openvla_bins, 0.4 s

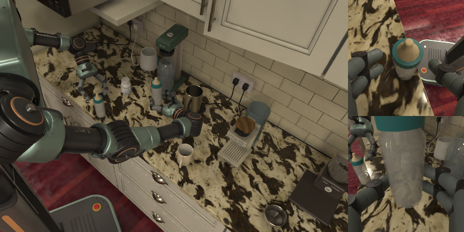R -68 -77 1157, -58 -45 68, 81 -41 42, 37, tips 0 -27 145, 12 27 147, -12 26 146. L -353 -96 1262, 35 93 10, -86 36 -37, 61, tips 0 39 145, 12 -39 146, -12 -39 146. Camera 1830, 5 -66 -75

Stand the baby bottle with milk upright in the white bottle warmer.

128 128 128 128 128 128 44 128 128 128 128 128 128 128 128 128 134 143 129 128 127 129 94 128 123 128 128 132 128 128 132 128
